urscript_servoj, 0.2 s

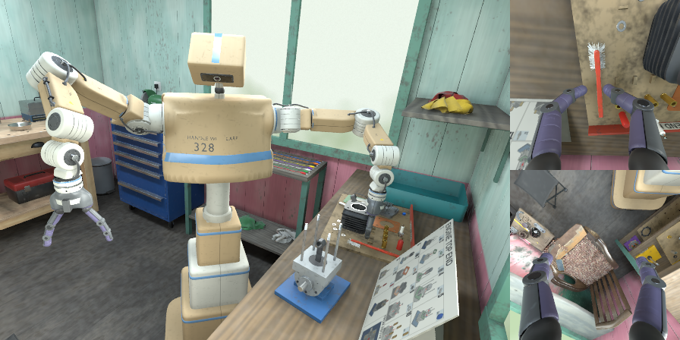R joints -41 137 22 106 -52 25 51, 372 -414 1041, 0 0 -100, 0 100 0, 126, tips 0 -74 146, 0 74 147. L joints 108 75 -128 95 -68 3 68, 310 529 924, 0 0 -100, -75 66 0, 24, tips 0 21 146, 0 -20 147. Torso joints 578. Base. Camera 1118 -142 1519, -90 24 -36, 24 97 6
servoj([-0.7151, 2.3984, 0.3864, 1.8479, -0.9110, 0.4287, 0.8878]) # right
rq_move(0) # right
set_thumb([0.000, -0.074, 0.146]) # right
set_index([0.000, 0.074, 0.147]) # right
servoj([1.8780, 1.3072, -2.2347, 1.6546, -1.1871, 0.0467, 1.1837]) # left
rq_move(206) # left
set_thumb([0.000, 0.021, 0.146]) # left
set_index([0.000, -0.020, 0.147]) # left
set_torso([0.578])
set_base([0.000, 0.000, 0.0000])

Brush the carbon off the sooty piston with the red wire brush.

servoj([1.8691, 1.3067, -2.2328, 1.6368, -1.1823, 0.0518, 1.2030]) # left
set_base([0.000, 0.000, -0.0006])
